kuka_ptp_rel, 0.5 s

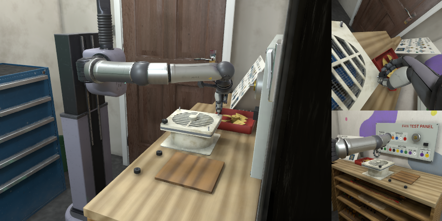R joints 93 16 89 41 -52 -82 -75, 597 -21 121, 0 0 -100, -15 99 0, 15, tips 12 25 104, 20 53 105, 5 54 105, -9 36 47. Torso joints 697. Base. Camera 777 -1035 463, -36 87 -33, 92 38 0

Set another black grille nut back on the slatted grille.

PTP_REL {A1 -0.46, A2 0.40, A3 0.19, A4 0.87, A5 -0.37, A6 0.52, A7 0.19}
GRIP(0.3)
